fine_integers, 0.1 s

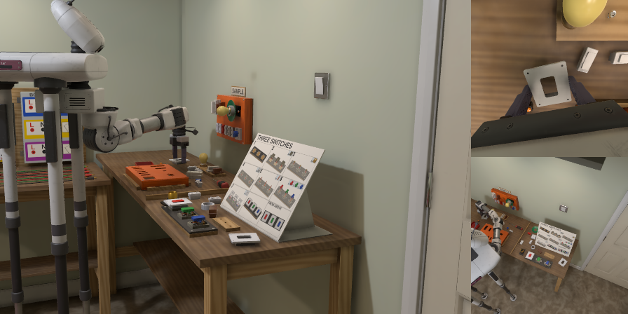R 498 618 899, 0 0 -100, 54 -84 0, 71. Base. Camera 612 -1899 1348, 6 98 -17, 100 -6 1
49762,61783,89923,-30107,-8878,-43,7072,0,0,0

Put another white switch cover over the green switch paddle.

50225,57367,92432,-30178,-8749,61,6173,0,-4,-1
